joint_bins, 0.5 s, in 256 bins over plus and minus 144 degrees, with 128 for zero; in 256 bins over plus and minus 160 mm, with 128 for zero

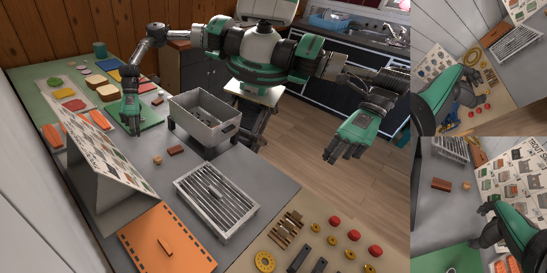R joints 92 68 -93 95 97 -46 -16, 561 -282 66, 0 1 -100, 79 62 0, 74, tips 15 2 125, 24 92 125, 7 92 125, -10 40 66, -22 40 59. L joints 90 91 -64 109 93 -70 4, 476 399 234, -1 1 -100, -96 26 1, 30, tips 15 -24 124, 24 -69 125, 6 -69 125, -10 -40 66, -21 -39 59. Torso joints 228. Base. Camera 1037 291 638, -67 -36 -65, -52 85 7

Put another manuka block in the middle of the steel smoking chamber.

128 128 128 128 128 128 128 198 128 128 128 128 128 128 128 128 128 128 128 128 128 128 128 128 128 128 128 128 128 128 79 128 128 128 128 128 128 128 128 128 128 128 128 128 128 128 128 128 137 126
